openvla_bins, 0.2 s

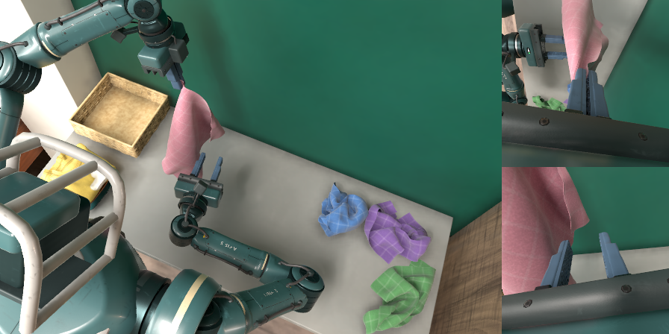R -103 -17 1065, 25 -79 56, 97 25 -9, 36. L -160 -187 903, 15 54 83, 39 -80 46, 2. Base. Camera 1911, 5 -48 -88

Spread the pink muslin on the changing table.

122 120 130 127 138 145 83 128 128 128 128 128 128 0 128 128 128
